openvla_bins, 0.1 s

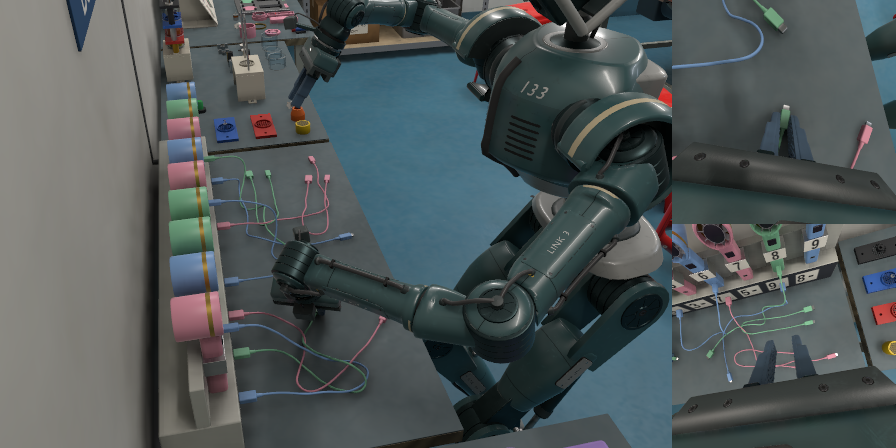R -84 -266 1382, -50 77 40, -22 -56 80, 23. L -37 147 1146, 10 41 91, 99 9 -15, 12. Base. Camera 791, -1 -82 -57

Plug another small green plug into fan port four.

128 128 128 128 128 128 54 128 128 128 128 128 128 0 128 128 128
